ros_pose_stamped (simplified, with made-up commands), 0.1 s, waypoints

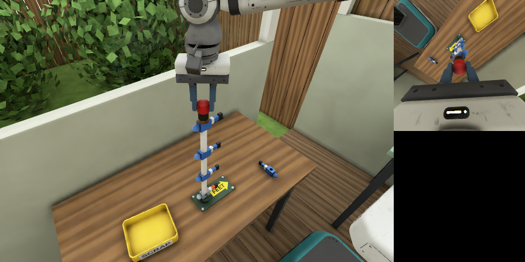R 526 420 452, 0 0 -100, 60 80 0, 31. Camera 174 643 751, 64 -37 -68, -52 -85 -3
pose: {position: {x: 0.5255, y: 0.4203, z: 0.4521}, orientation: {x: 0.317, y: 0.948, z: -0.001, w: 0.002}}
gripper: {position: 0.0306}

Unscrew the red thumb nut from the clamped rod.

pose: {position: {x: 0.5260, y: 0.4204, z: 0.4522}, orientation: {x: -0.043, y: 0.999, z: 0.000, w: 0.002}}
gripper: {position: 0.0001}
